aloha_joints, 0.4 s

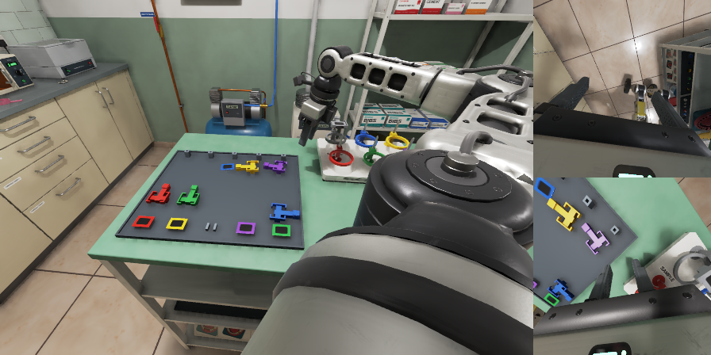R joints 87 106 -83 96 93 -82 -10, 309 -586 972, 21 -1 -98, -2 -100 0, 36. L joints -30 124 33 98 119 -84 25, 420 358 1069, 0 0 -100, 0 -100 0, 110. Torso joints 397. Base. Head -55 40. Camera 89 -70 1281, 44 -63 -64, -82 -57 0
[-0.517, 2.165, 0.570, 1.713, 2.072, -1.473, 0.432, 1.00, 1.510, 1.854, -1.447, 1.670, 1.628, -1.426, -0.166, 0.33, 0.397, 0.000, 0.000, 0.000, -0.959, 0.695]

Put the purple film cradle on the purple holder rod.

[-0.518, 2.165, 0.571, 1.713, 2.072, -1.473, 0.432, 1.00, 1.486, 1.754, -1.505, 1.674, 1.675, -1.290, -0.354, 0.33, 0.397, 0.000, 0.000, 0.000, -0.958, 0.695]
